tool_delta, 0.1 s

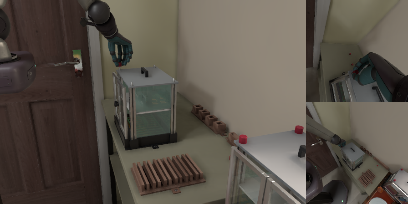R -145 231 1085, 2 100 3, 47 -4 88, 8, tips 15 35 124, 21 57 125, 4 58 126, -13 52 122, -27 54 109. Base. Camera 506, 0 35 94, 100 1 0

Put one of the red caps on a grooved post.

R501501510500500500492t501516494i499490496m501493497l500500500 B500500500
